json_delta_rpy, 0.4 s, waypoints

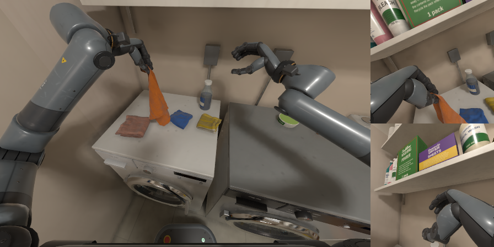R 602 -185 1197, 47 77 -43, 76 -10 65, 47, tips 17 15 123, 26 79 124, 6 79 124, -15 79 121. L 610 140 1175, 27 -31 -91, -93 15 -33, 0, tips 16 -37 125, 24 -52 125, 6 -51 125, -13 -47 121. Base. Head 0 46. Camera 131 0 1365, 70 0 -72, 0 -100 0

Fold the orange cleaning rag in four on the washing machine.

{"right": {"position": {"x": 4.4, "y": 82.1, "z": -85.1}, "rotation": {"roll": -1.0, "pitch": 4.5, "yaw": 6.8}, "thumb": {"thumb_x": 0.1, "thumb_y": 0.1, "thumb_z": 0.0}, "index": {"index_x": -0.5, "index_y": -0.7, "index_z": 0.2}, "middle": {"middle_x": 0.0, "middle_y": 0.1, "middle_z": 0.0}, "ring": {"ring_x": 0.1, "ring_y": 0.2, "ring_z": 0.0}}, "left": {"position": {"x": -0.2, "y": 0.4, "z": 0.0}, "rotation": {"roll": -0.1, "pitch": 0.0, "yaw": 0.0}, "thumb": {"thumb_x": 4.3, "thumb_y": -30.6, "thumb_z": -13.5}, "index": {"index_x": -2.0, "index_y": 19.2, "index_z": -9.0}, "middle": {"middle_x": 0.0, "middle_y": 9.4, "middle_z": -5.4}, "ring": {"ring_x": -0.5, "ring_y": -0.6, "ring_z": 0.0}}}
